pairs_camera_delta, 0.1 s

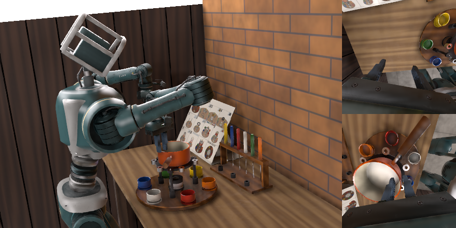R -37 139 1709, 11 95 29, -75 27 -61, 22. L -107 -2 2020, 8 96 26, 1 26 -96, 71. Base. Camera 803, -8 -96 -27

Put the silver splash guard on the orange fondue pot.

R: position x=+3 y=-23 z=-26 rotation rx=-0.4 ry=-1.0 rz=-0.2 grip=+39 | L: position x=+0 y=+0 z=+0 | base forward=+0 left=+0 turn_left=+0.0
